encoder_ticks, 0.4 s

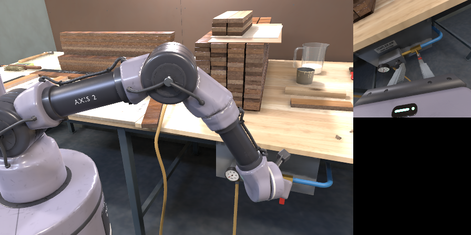R joints 25 69 82 73 54 32, 654 -87 690, 59 52 -62, 59 -80 -11, 45. Torso joints 17. Camera 154 -618 1259, 32 84 -43, 92 -39 -6
2336,2830,2981,2883,2663,2416,45,17

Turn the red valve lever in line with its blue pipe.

2361,3025,2779,2908,2752,2268,45,17
